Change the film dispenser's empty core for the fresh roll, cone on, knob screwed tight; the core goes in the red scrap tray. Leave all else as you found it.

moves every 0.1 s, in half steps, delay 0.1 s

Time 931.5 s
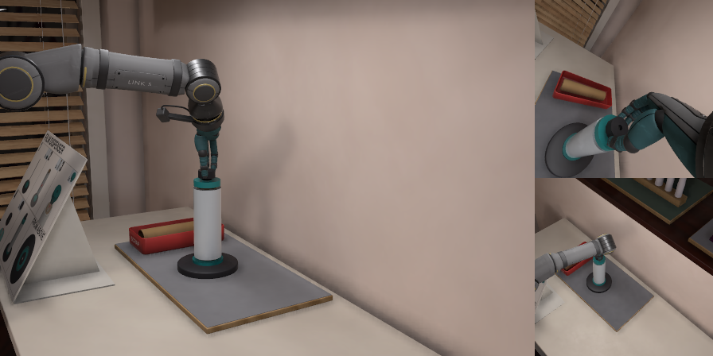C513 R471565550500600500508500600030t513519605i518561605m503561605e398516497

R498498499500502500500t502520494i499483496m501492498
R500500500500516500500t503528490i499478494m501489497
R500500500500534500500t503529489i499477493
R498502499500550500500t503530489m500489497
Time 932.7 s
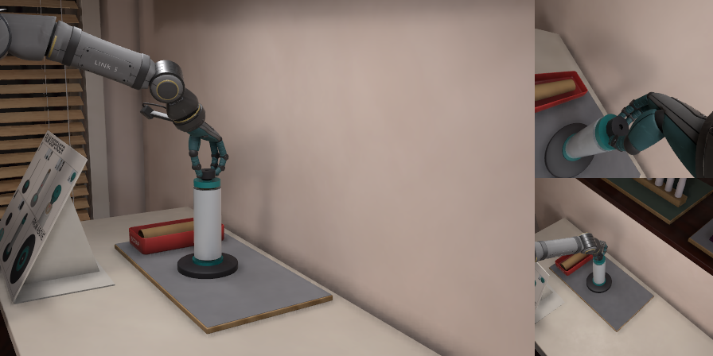C513 R471565550500600500572500570027t512520604i518560605m503559605e385499500

R503510500499574502500
R503510500499574502500
R503510500497572500500
R503510500498554499500
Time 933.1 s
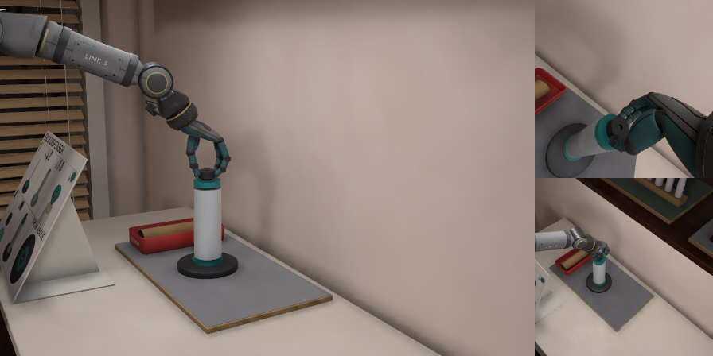C513 R471565550499600501594500535027t511519604i519560605m503559605e378498509

R503510500498532499500
Rt508531488
hold
hold
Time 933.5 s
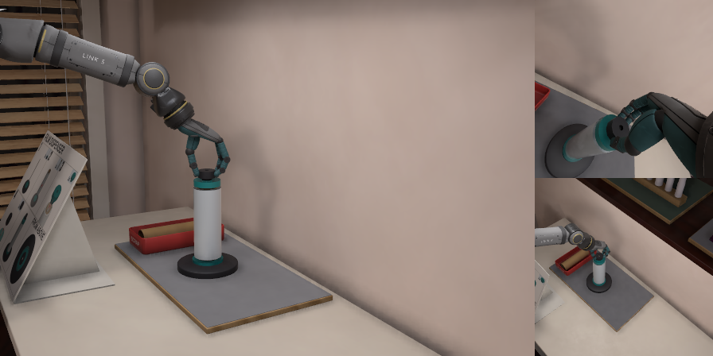C513 R471565551501600501598499517027t509519604i519559605m503559605e374500516

Rt510531488
hold
hold
R502510497499526502500
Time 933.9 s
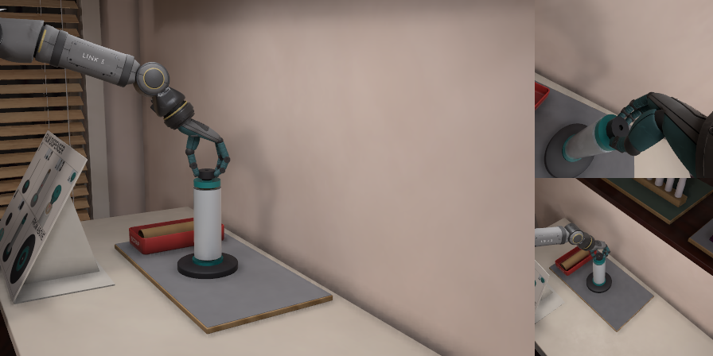C513 R471565551501600501599499517027t510519604i519559605m503559605e374500516

R503510500499552502500t510532488
R503510500499572502500
R503510500499576502500
R503510500497556500500
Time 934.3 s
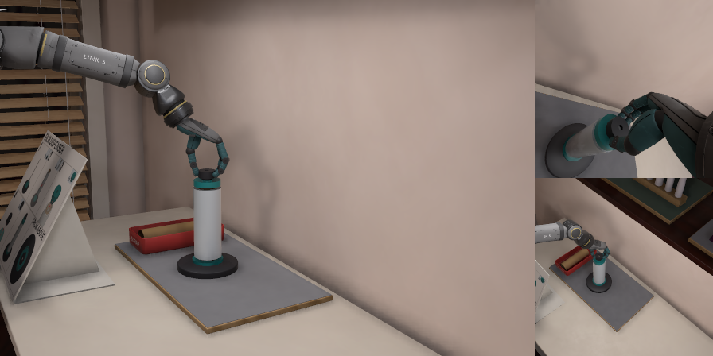C513 R471565550500600501600500491027t510519604i519559605m503559605e373504521

Rt512532488
hold
Rt515532488
hold
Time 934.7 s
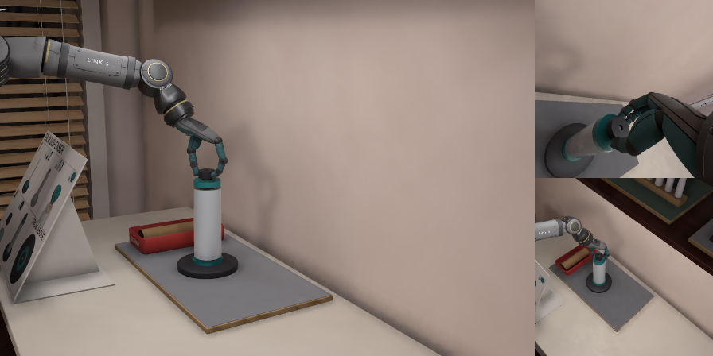C513 R471565550500600500596500473026t508519604i520558605m503558605e373509525

hold
Rt516532487i497479492
hold
hold
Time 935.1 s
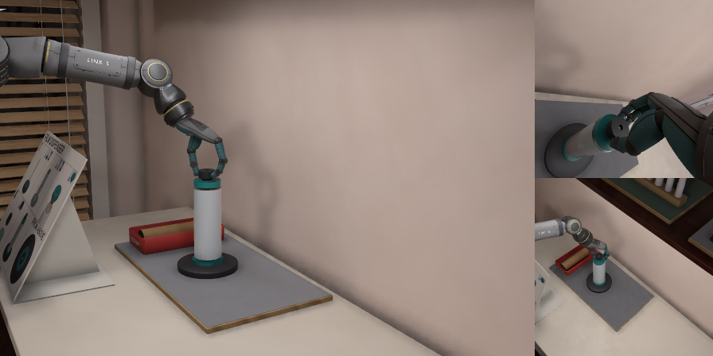C513 R471565550500600500596500473027t509519604i519559605m503558605e373509525

R503504500
R503500500t513525492i498484495m501493498
Rt505509499i499494499m500498500
Rt500499500i500501500m500501500
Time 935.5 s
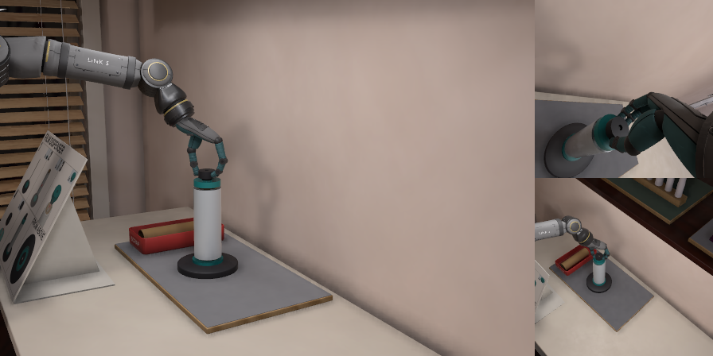C513 R471565550500600500596500473027t509518604i519559605m503558605e373509525

hold
R500502500500502500500t501499500i500502500m500502500
Rt501499500i500502500m500503500
R500500500t502495500i500506500m500506500
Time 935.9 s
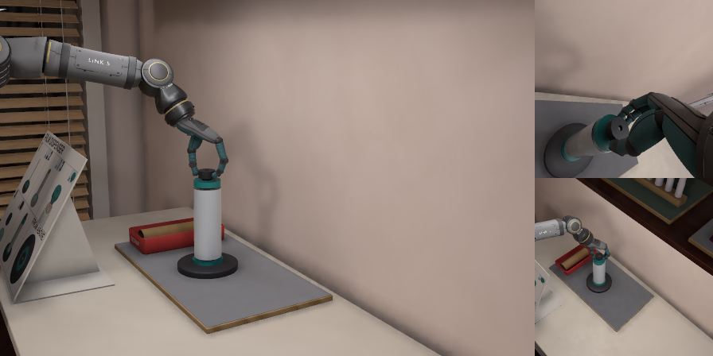C513 R471565550500600500596500472032t508516604i519561605m503560605e373510525

Rt503492500i499509500m500508500
Rt503494500i499506500m501506500
Rt502498500i499502500
R501494498t502499500i499501500m500502500
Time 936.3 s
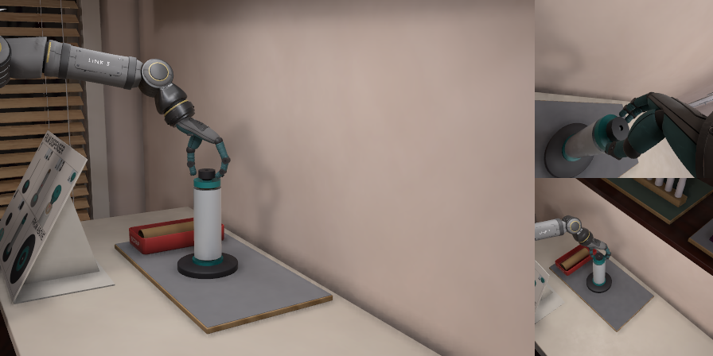C513 R471565551500600500596500472046t511509604i519568605m503568605e373510525

R496466495501498498500t501494500i499507500m500507500
R487434491504494495500t501489500i500512500m500512500e474464491
R468410479507486488500t500485500i500516500m500516500
R449404468510478480500t500485499i500514499m500515500
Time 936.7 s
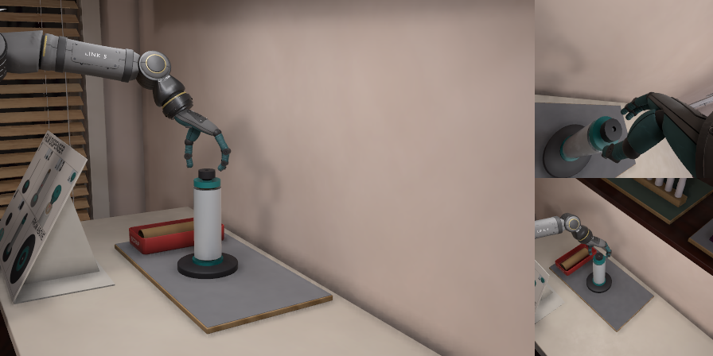C513 R470559550502600501596499474063t513502604i518578606m503577605e372507524

R432406455510472473500
R421412449511468471500
R421422449511468471500
R426432453510470473500
